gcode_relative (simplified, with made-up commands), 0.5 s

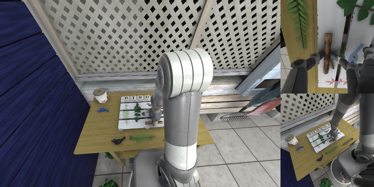R 406 15 67, 0 0 -100, 100 2 0, 22, tips 0 -24 176, 30 113 166, 0 21 178, -30 113 166. Base. Camera 21 152 810, 70 -4 -71, -6 -100 0

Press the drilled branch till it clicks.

G91 G1 X6.4 Y-1.2 Z20.6 A0.0 B0.0 C0.0 S27.9
M100 (index) 0.0 10.4 -8.0
M100 (ring) 0.0 10.2 -8.1
